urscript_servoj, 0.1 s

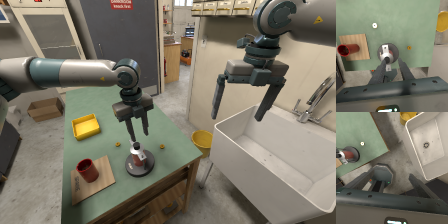R joints 120 42 -92 115 -62 97 -105, 487 -188 1181, 0 0 -100, 0 -100 0, 128. L joints 106 38 -95 120 -78 87 121, 508 149 1044, 1 -1 -100, 65 -76 1, 45. Torso joints 701. Base. Camera 142 6 1441, 80 6 -60, 7 -100 0
servoj([2.0936, 0.7299, -1.6024, 2.0061, -1.0828, 1.6898, -1.8413]) # right
rq_move(0) # right
servoj([1.8431, 0.6643, -1.6619, 2.0870, -1.3583, 1.5230, 2.1154]) # left
rq_move(165) # left
set_torso([0.701])
set_base([0.000, 0.000, 0.0000])

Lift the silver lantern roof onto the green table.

servoj([2.0930, 0.7296, -1.6031, 2.0048, -1.0841, 1.6903, -1.8425]) # right
servoj([1.8467, 0.7032, -1.6601, 2.1379, -1.3465, 1.5336, 2.1093]) # left
